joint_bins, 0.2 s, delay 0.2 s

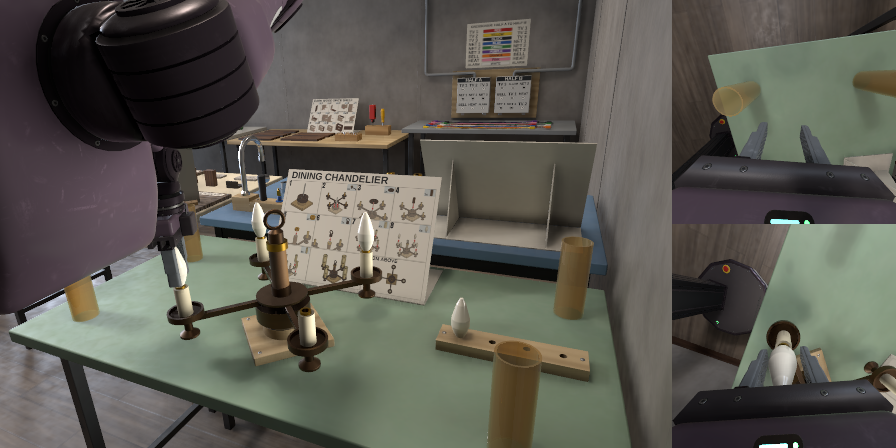R joints 112 -12 -121 99 -53 15 -95, 355 92 962, 1 -1 -100, 90 43 0, 45. L joints 112 58 -124 85 -76 12 9, 511 405 1018, 0 0 -100, 96 -26 0, 46. Torso joints 810. Base. Camera -231 -474 1308, 87 37 -33, 37 -93 -5

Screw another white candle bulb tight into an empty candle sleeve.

128 128 128 128 128 128 128 58 128 128 128 128 128 128 128 107 128 128 128 128
